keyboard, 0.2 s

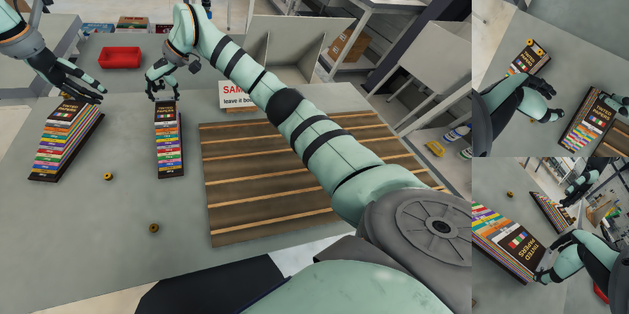R -180 344 420, 0 100 -3, -98 -1 -20, 36, tips 12 7 104, 12 72 105, 5 38 53. L -297 281 339, 73 69 4, 69 -72 -12, 30, tips 13 -18 104, 20 -60 106, 5 -61 105. Base. Head -26 46. Camera 428, 8 84 54, 100 -9 0

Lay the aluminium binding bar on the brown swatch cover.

R> f2 x15
